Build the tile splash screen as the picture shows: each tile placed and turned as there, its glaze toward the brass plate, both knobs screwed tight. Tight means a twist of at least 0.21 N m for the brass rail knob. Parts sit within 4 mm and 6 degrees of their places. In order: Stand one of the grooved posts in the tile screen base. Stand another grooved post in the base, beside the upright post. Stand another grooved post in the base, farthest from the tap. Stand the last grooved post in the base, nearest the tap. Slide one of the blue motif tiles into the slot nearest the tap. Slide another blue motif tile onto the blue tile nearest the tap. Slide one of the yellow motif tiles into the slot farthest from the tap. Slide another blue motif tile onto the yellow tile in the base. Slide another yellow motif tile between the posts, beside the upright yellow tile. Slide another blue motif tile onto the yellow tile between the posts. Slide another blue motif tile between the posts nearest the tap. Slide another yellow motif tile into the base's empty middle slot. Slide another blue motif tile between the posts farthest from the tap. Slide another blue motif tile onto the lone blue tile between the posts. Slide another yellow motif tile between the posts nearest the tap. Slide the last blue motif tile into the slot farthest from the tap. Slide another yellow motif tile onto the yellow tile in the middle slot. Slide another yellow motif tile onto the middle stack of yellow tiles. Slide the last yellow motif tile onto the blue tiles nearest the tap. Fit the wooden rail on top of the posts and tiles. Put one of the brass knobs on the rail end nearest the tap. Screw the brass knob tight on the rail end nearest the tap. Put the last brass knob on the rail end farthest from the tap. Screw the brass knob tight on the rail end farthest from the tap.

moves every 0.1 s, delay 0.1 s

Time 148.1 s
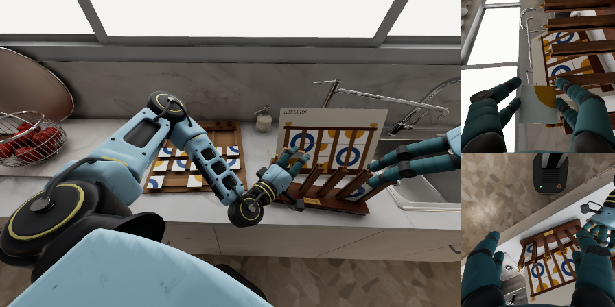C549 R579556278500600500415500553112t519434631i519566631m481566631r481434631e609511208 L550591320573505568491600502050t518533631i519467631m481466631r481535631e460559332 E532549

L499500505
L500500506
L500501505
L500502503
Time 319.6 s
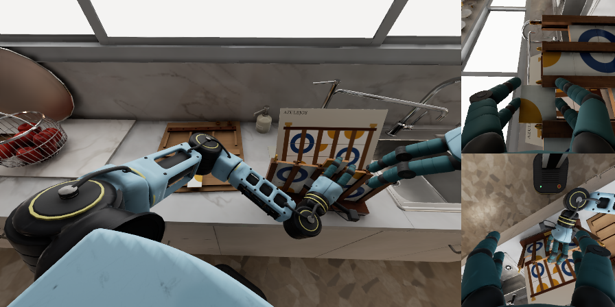C549 R579556278500600500415500553112t519434631i519566631m481566631r481434631e609511208 L585598316573500568500600499051t518534631i519466631m481465631r481535631e482581320 E532549

L498508499m500519496r500480496
L499515500m500518496r500481496
L499522499m500517497r500482497
L499528499m500516497r500483497e502510494
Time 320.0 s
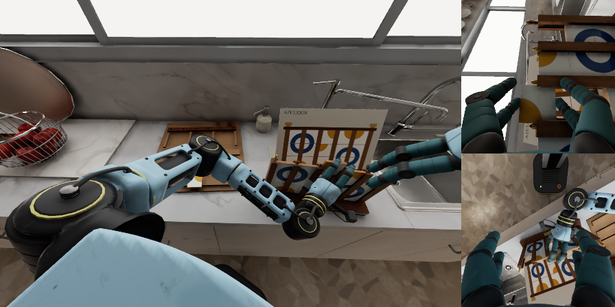C549 R579556278500600500415500553112t519434631i519566631m481566631r481434631e609511208 L585601316573500568500600500065t518541631i519459631m481464631r481535631e482582319 E532549

L498531499m500515497r500485497e502511493
L498531499m500514498r500486498e502511492
L498530499m500513498r500487498e502511492
L498524499m500512498r500488498
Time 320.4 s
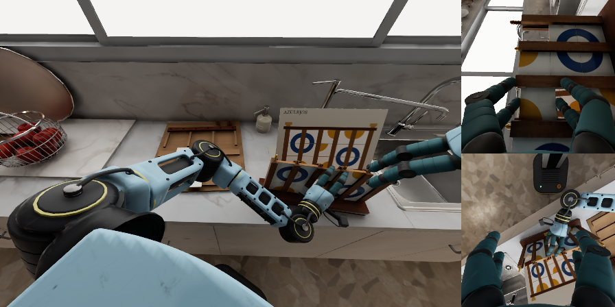C549 R579556278500600500415500553112t519434631i519566631m481566631r481434631e609511208 L585610316573500568500600500066t518541631i519459631m481464631r481535631e483585317 E532549

L498518499m500510498r500489498
L498511497m500509499r500490499
L498506494m500508499r500491499
L498503492m500507499r500492499
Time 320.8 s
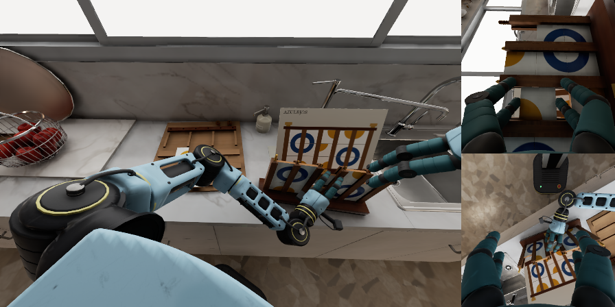C549 R579556278500600500415500553112t519434631i519566631m481566631r481434631e609511208 L585617316573500568500600500066t518541631i519459631m481464631r481536631e483588315 E532549

L497503491m500506499r500493499
L497503489m500505500r500494499
L496503487m500504500r500495500
L496500483m500503500r500497500
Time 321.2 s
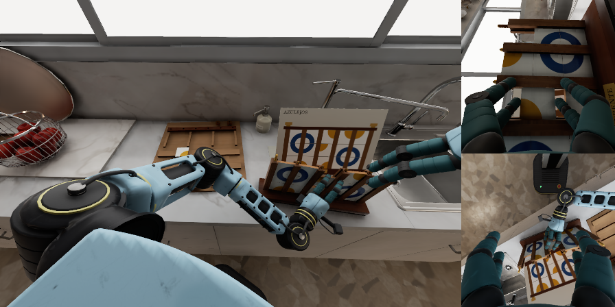C549 R579556278500600500415500553112t519434631i519566631m481566631r481434631e609511208 L584618313573500568500600499066t518541631i519459631m481466631r481534631e484589314 E532549

L496497480m500494500r500505500
L496496484m500492500r500509500
L497497490
Lm500495500r500506500
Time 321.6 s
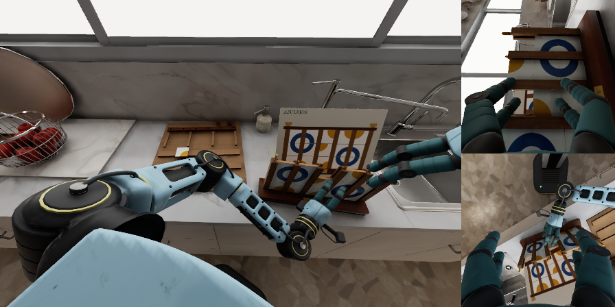C549 R579556278500600500415500553112t519434631i519566631m481566631r481434631e609511208 L583618308573500568500600499066t518541631i519459631m481462631r481537631e484591312 E532549

hold
hold
L488503497495501501500
L478506494488502502500e482498511
L467511490480504505500e471498516
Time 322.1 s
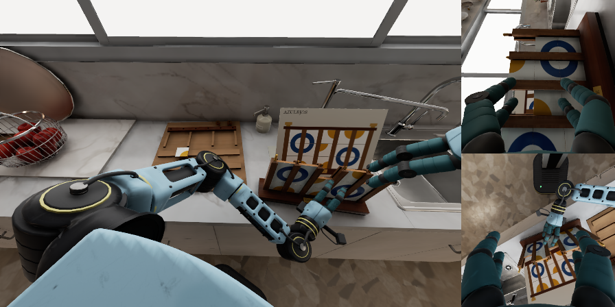C549 R579556278500600500415500553112t519434631i519566631m481566631r481434631e609511208 L583618307573501568500600499066t518541631i519459631m481459631r481541631e484591312 E532549

L460514486474505507500e464497518
L454518484468505510500e456497520
L449519484463505512500e449494520
L444519488460505514500e441488521
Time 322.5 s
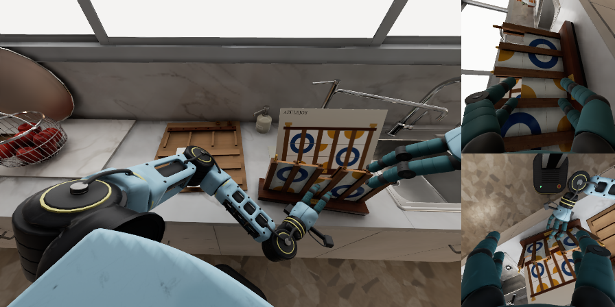C549 R579556278500600500415500553112t519434631i519566631m481566631r481434631e609511208 L572623304576523561492596474066t518541631i519459631m481458631r481542631e474591317 E532549

L440518493458504515500e435481520
L434517501457502516500e427472518
L428515508457500516500e420463513
L422511518459497515500e412453506
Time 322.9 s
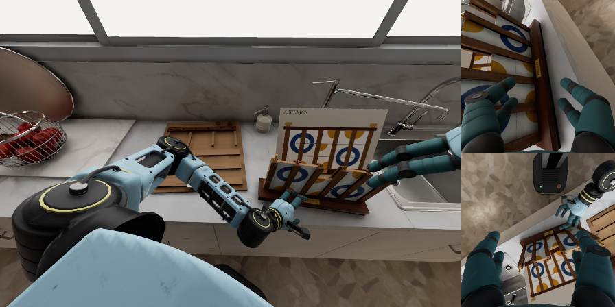C549 R579556278500600500415500553112t519434631i519566631m481566631r481434631e609511208 L554630301571557540476574437066t518542631i519459631m481458631r481542631e454586324 E532549

L418506525462495514500
L417501532466493511500
L418497537470491508500
L420494540475489505500
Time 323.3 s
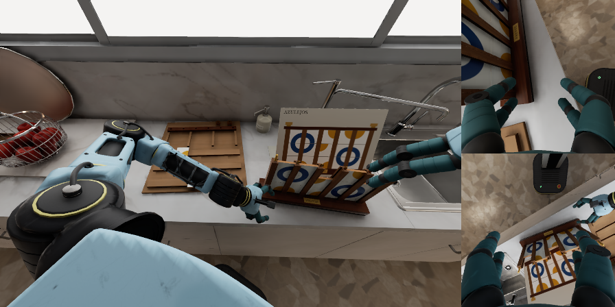C549 R579556278500600500415500553112t519434631i519566631m481566631r481434631e609511208 L529633307559580513470537412066t518542631i519459631m481458631r481542631e426571324 E532549

L420491542480488502500
L420490543484487500500
L420489543487487498500
L422489541490486496500
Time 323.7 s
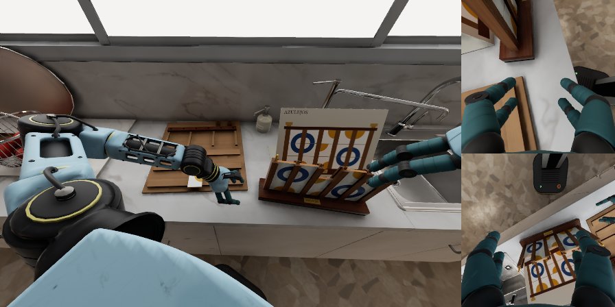C549 R579556278500600500415500553112t519434631i519566631m481566631r481434631e610511208 L504632320555584500480513403066t518542631i519459631m481458631r481542631e403558309 E532549

L425490538493487495500e470481449
L432493532495487495500e478487455
L442496526496489495500
L456503518497491496500
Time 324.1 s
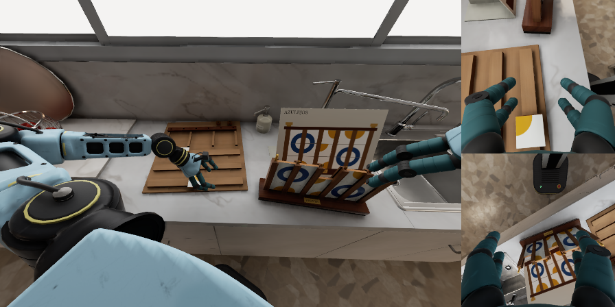C549 R579556278500600500415500553112t519434631i519566631m481566631r481434631e610511208 L480629332558581500494504400066t518542631i519459631m481458631r481542631e392551292 E532549

L469507512497493497500
L482508506
L491505503
hold
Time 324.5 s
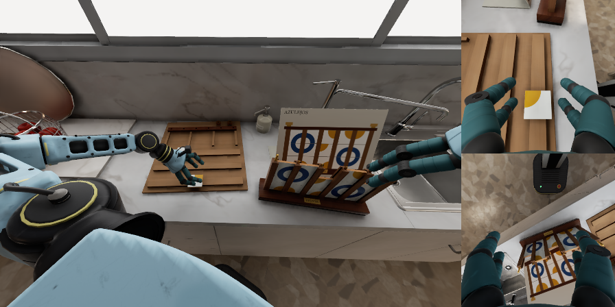C549 R579556278500600500415500553112t519434631i519566631m481566631r481434631e610511209 L469630338562579502503500400066t518542631i519459631m481458631r481542631e390550287 E532549

hold
hold
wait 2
L501499498
L502499497
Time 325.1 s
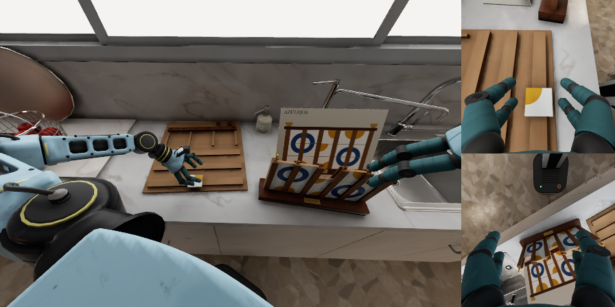C549 R579556278500600500415500553112t519434631i519566631m481566631r481434631e610511209 L468631338562579502503500400066t518542631i519459631m481458631r481542631e390550287 E532549

hold
hold
hold
L500507499
L500516499
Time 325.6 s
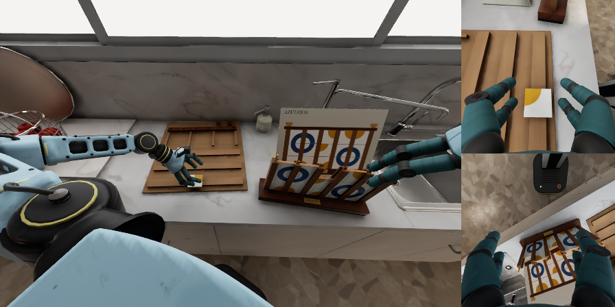C549 R579556278500600500415500553112t519434631i519566631m481566631r481434631e610511209 L468631337561579502503500400066t518542631i519459631m481458631r481542631e390550287 E532549

L500523499
L500526498
L500523498
L500519498
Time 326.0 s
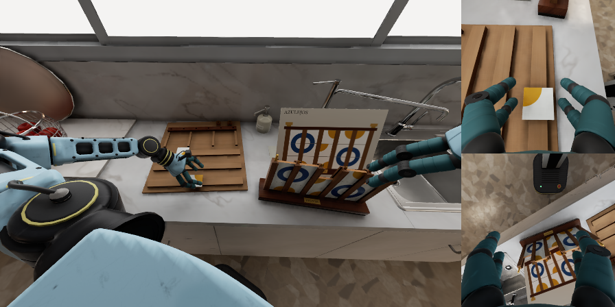C549 R579556278500600500415500553112t519434631i519566631m481566631r481434631e610511209 L468637338562579502503500400066t518542631i519459631m481458631r481542631e391551290 E532549

L500512498
hold
hold
hold
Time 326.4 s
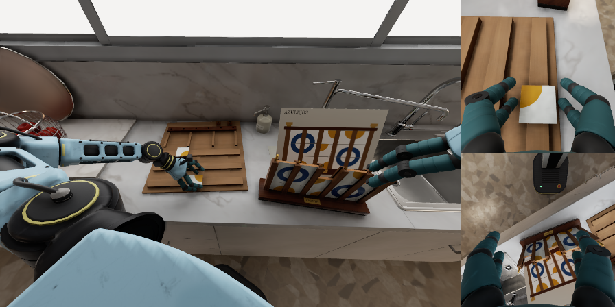C549 R579556278500600500415500553112t519434631i519566631m481566631r481434631e610511208 L468642337562579502503500400066t518542631i519459631m481458631r481542631e392552292 E532549

hold
Lt500495500i500505500m500505500r500494500
hold
Lt500495500i500505500m500505500
Lt500495500i500505500m500505500r500495500
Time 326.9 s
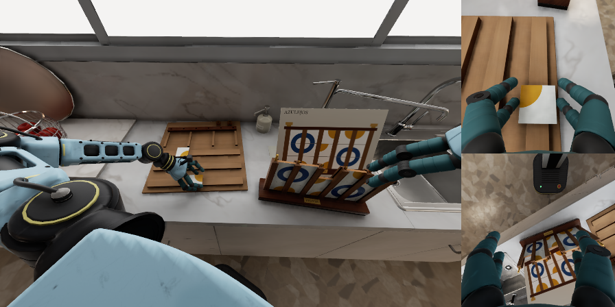C549 R579556278500600500415500553112t519434631i519566631m481566631r481434631e610511208 L468642337561579502503500400059t518537631i519462631m481462631r481537631e392552292 E532549

Lt500493499i500511499m500511499r500489499
Lt500484497i500525495m500526495r500474495
Lt500478494i500535488m500538488r500462488
Lt500504501i500494501m500503500r500498500
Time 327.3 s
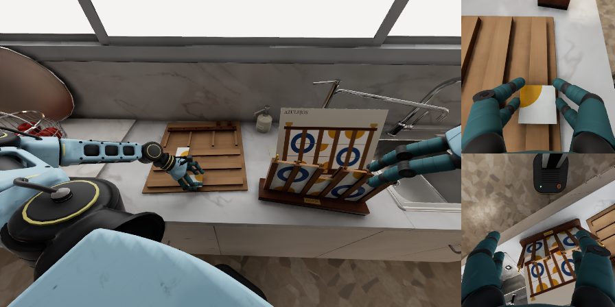C549 R579556278500600500415500553112t519434631i519566631m481566631r481434631e610511208 L468642337561579502503500400031t518525629i519478629m481464631r481535631e392552292 E532549

Li500482504
Lm500503500r500498500
Lm500505500r500496500
hold
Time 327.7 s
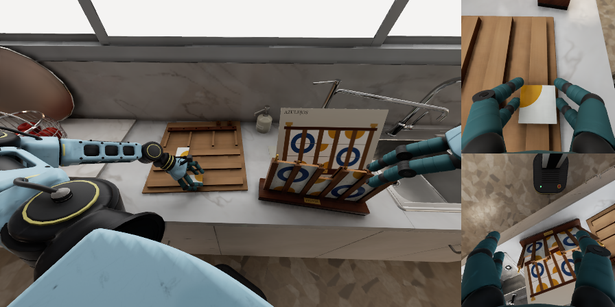C549 R579556278500600500415500553112t519434631i519566631m481566631r481434631e610511208 L468642337561579502503500400047t518532631i519469631m481463631r481536631e392552292 E532549

L500496499m500506500r500495500
L500491499r500494500
L500484499m500507500
L501477499r500493499
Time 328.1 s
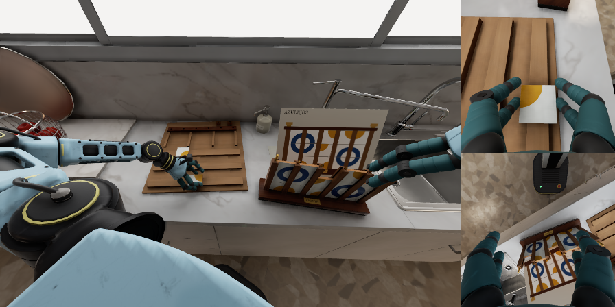C549 R579556278500600500415500553112t519434631i519566631m481566631r481434631e610511208 L468641337561579502503500400050t518533631i519467631m481464631r481537631e392552292 E532549

L500478498m500508499
L501484498r500492499
Lr500492499
Lm500509499r500491499
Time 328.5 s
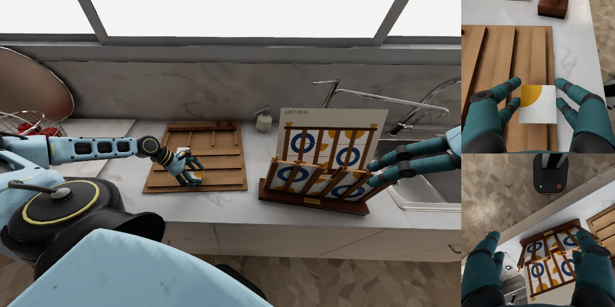C549 R579556278500600500415500553112t519434631i519566631m481566631r481434631e610511209 L468635337561579502503500400050t518533631i519467631m481464631r481536631e390550289 E532549

L500499499r500490499
hold
L502499498m500510498r500489499
L512496495501501500500
L524492490501502501500m500511498
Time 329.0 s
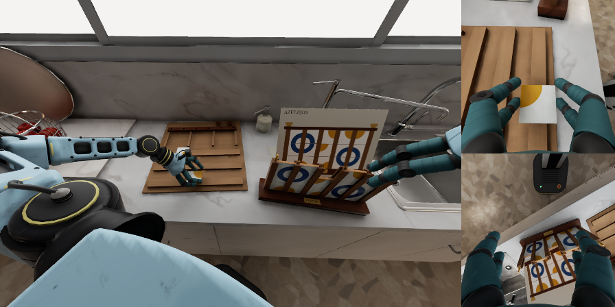C549 R579556278500600500415500553112t519434631i519566631m481566631r481434631e610511208 L468635337562579502503500400050t518533631i519467631m481464631r481536631e390550288 E532549

L540489483501505502500r500488499
L553487477501506504500
L566487470501508505500m500512498r500487498
L574487465502510505500
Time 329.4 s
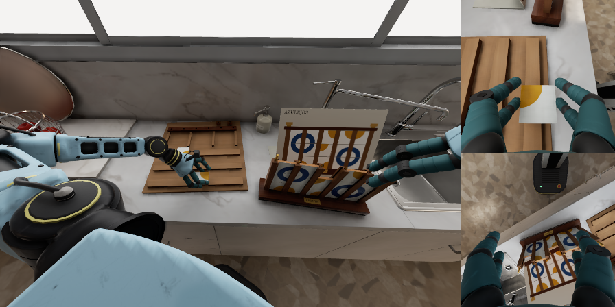C549 R579556278500600500415500553112t519434631i519566631m481566631r481434631e610511209 L476633334560580501500501400050t518533631i519467631m481464631r481536631e392551293 E532549

L580487461504511504500r500486498
L582488459507511502500m500513498e545522556
L583489458511510500500r500486498
L583489458516510498500
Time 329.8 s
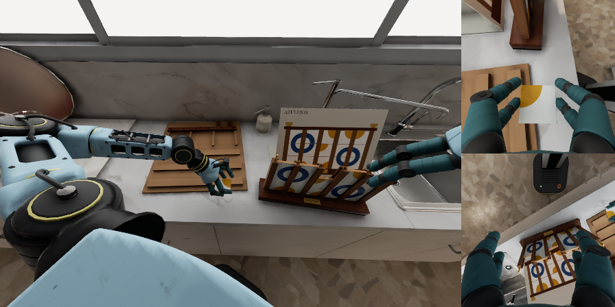C549 R579556278500600500415500553112t519434631i519566631m481566631r481434631e610511208 L502629322555583496488503401050t518533631i519466631m481464631r481536631e402557308 E532549

L582487458521509496500m500514499r500485498
L583484460526508493500m500514498r500485497
L583478464532506489500m500515498r500484497e592532533
L582473469536505485500e597532520
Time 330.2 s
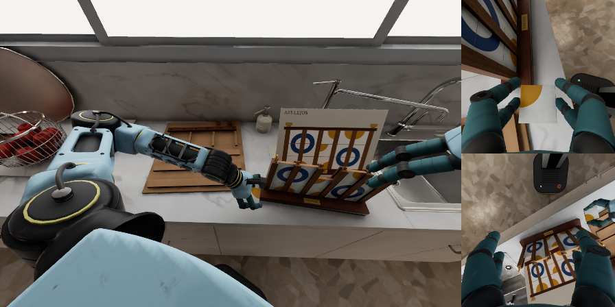C549 R579556278500600500415500553112t519434631i519566631m481566631r481434631e610511208 L528626310556582506477523405050t518533631i519466631m481464631r481535631e424565324 E532549

L577466476540503483500m500516498e596527509
L572461482542501482500r500484497e592522499
L565456490543498481500m500517498r500483497e585514492
L560453497544497482500e577505487
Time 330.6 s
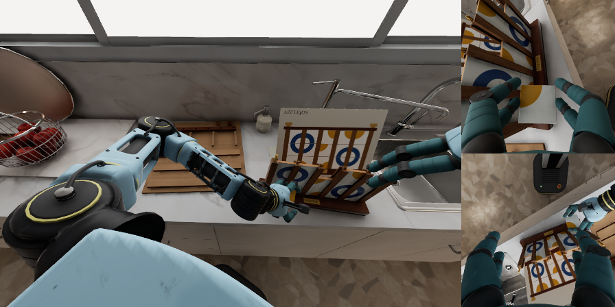C549 R579556278500600500415500553112t519434631i519566631m481566631r481434631e609511208 L553616302569564533479562424050t518533631i519466631m481464631r481535631e454574329 E532549

L554450504543495483500m500517497e568497485
L550449510543494484500m500518497e560490484
L545451515539493486500r500482497e550486485
L539456520535493488500e539484488
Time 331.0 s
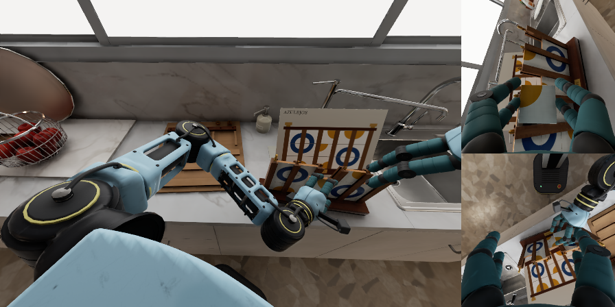C549 R579556278500600500415500553112t519434631i519566631m481566631r481434631e609511208 L570603303576533556494589455050t518533631i519466631m481464632r481535631e477575325 E532549

L529469524528494492500m500519496e525486492
L520483527521496495500r500481497e513490496
L511496527513498497500e502496500
L505505525507499499500m500519496r500480496e497499502
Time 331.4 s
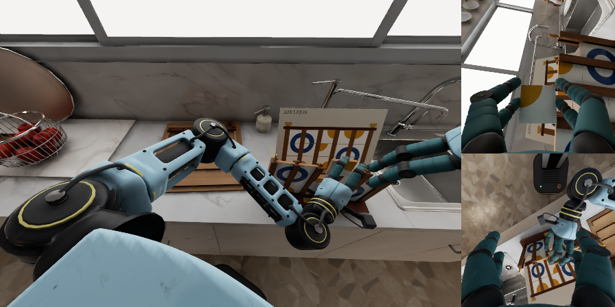C549 R579556278500600500415500553112t519434631i519566631m481566631r481434631e609511208 L583588310574499568510599491050t518533631i519466631m481465631r481535631e487570322 E532549

L501507519m500520496e495500503
hold
Lr500479496
hold
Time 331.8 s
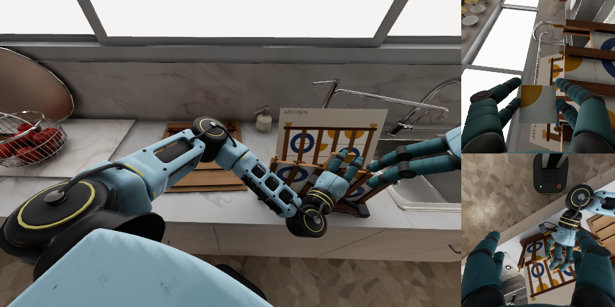C549 R579556278500600500415500553112t519434631i519566631m481566631r481434631e609511208 L585590316573494568511599497050t518533631i519466631m481465631r481536631e486570322 E532549

Lr500478496
Lm500521495
Lr500478495
Lr500477495
L497499501m500521495
hold
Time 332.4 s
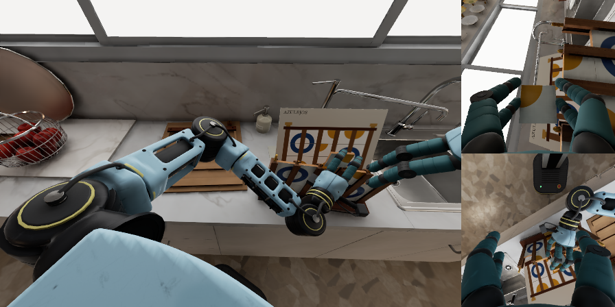C549 R579556278500600500415500553112t519434631i519566631m481566631r481434631e609511208 L585590316573494568510599498050t518533631i519466631m481465631r481536631e486570322 E532549

Lm500522495r500476495
hold
Lr500476494
Lr500475494
Lm500523495
L498500499r500475494
L498502498r500474494
L498503498
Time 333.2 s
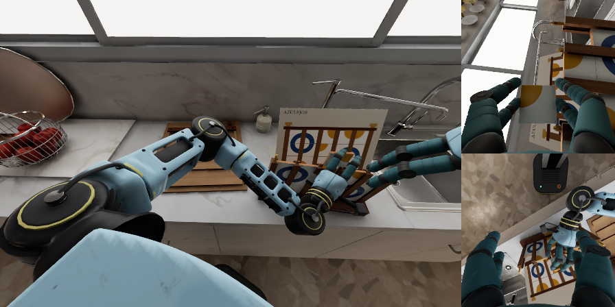C549 R579556278500600500415500553112t519434631i519566631m481566631r481434631e609511208 L584590317573494568510599498050t518533631i519466631m481465631r481535631e486570322 E532549

L499504498
L498504499m500524495
L497505499r500473493
L497505500m500524494
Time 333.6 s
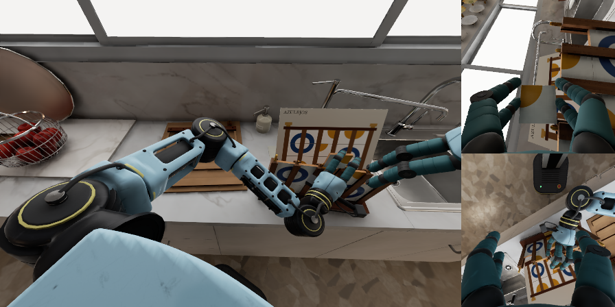C549 R579556278500600500415500553112t519434631i519566631m481566631r481434631e609511208 L584591316573494568510599498050t518533631i519466631m481465631r481535631e486571322 E532549

L497506500
L498506500501500501500m500525494r500472493
L499506499501500503500
L500506499501500505500
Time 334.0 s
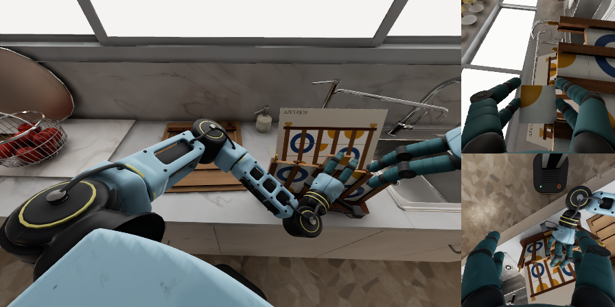C549 R579556278500600500415500553112t519434631i519566631m481566631r481434631e609511208 L584593316573494568510599498050t518533631i519466631m481465631r481535631e486572322 E532549

L500506499501500505500m500526494
L500506499501500505500r500471493
L500507499501500504500r500471492
L500507499501500504500
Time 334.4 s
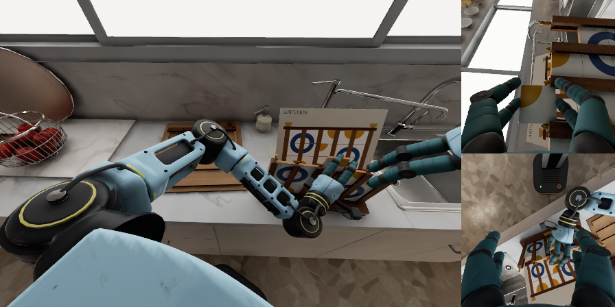C549 R579556278500600500415500553112t519434631i519566631m481566631r481434631e609511208 L585595316573497568505600499050t518533631i519466631m481465631r481535631e486572322 E532549

L500507499500500504500m500527494e503498499
L499505500r500470492
L499503500m500527493
hold
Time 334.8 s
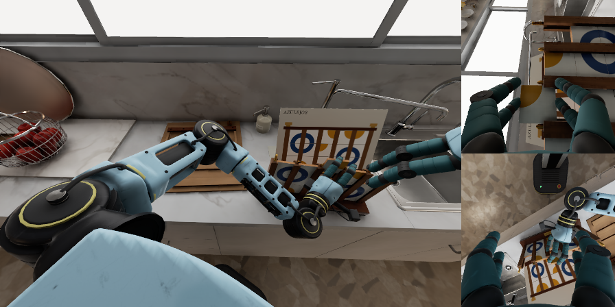C549 R579556278500600500415500553112t519434631i519566631m481566631r481434631e609511208 L585598316573500568501600500050t518533631i519466631m481465631r481535631e487572321 E532549

Lm500528493
hold
Lr500469492
L498500499t500507500i500494500m500523495r500475494
L498503499t500509500i500492500m500520496r500478495
L498506499m500519496r500479495
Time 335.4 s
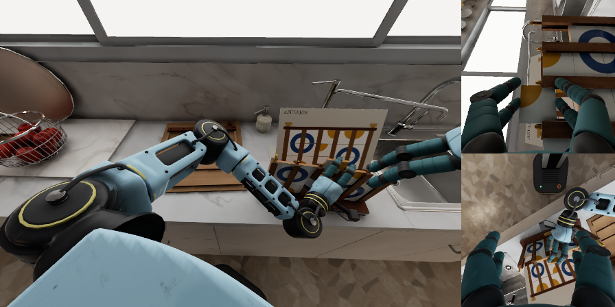C549 R579556278500600500415500553112t519434631i519566631m481566631r481434631e609511208 L585598316573500568500600499052t518534631i519466631m481465631r481535631e487572321 E532549

L499509499m500518497r500480496
L499510499m500517497r500481496
L498508497m500516497r500482497
L497505494m500515497r500484497
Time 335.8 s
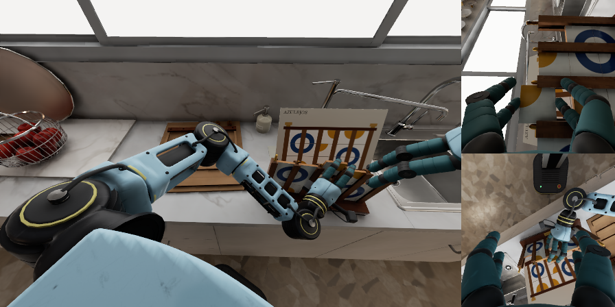C549 R579556278500600500415500553112t519434631i519566631m481566631r481434631e609511208 L585601316573500568501600499066t518542631i519459631m481464631r481535631e487573321 E532549

L497503492m500514498r500485497
L497503491m500513498r500486498
L497503490m500512498r500487498
L497503487m500511498r500489498
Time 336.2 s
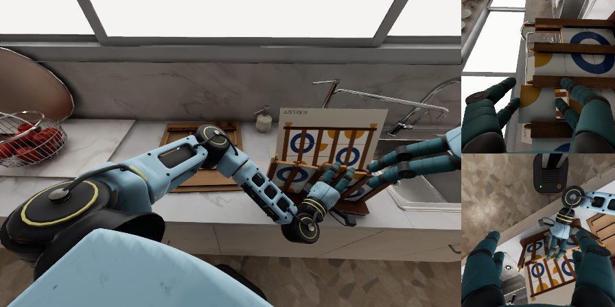C549 R579556278500600500415500553112t519434631i519566631m481566631r481434631e609511208 L585602315573500568501600499067t518542631i519459631m481464631r481535631e487575320 E532549

L496500481m500510499r500490498e507502495
L495497478m500509499r500492499
L496496483m500493501r500507501
Lm500488501r500513501
